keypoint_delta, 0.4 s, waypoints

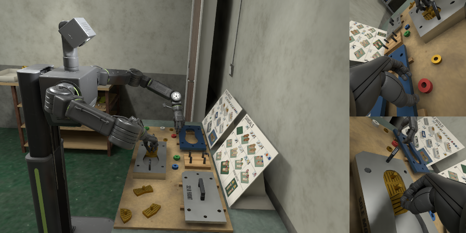R -88 649 1177, 8 100 3, 79 -9 61, 0, tips 12 35 104, 19 41 104, 5 53 106, -8 35 48, -18 34 44. L 51 651 1465, 0 100 0, -28 0 96, 38, tips 12 -14 104, 20 -65 105, 5 -65 105, -8 -34 55, -18 -33 50. Base. Camera 714, 2 36 93, 100 -6 0

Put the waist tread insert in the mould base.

R500503500496501497504500503t500497500i500503500m500502500r500500500l500500501 L500500500501500495498500504t500500500i500500500m500500500r500500500l500500500 B500500500
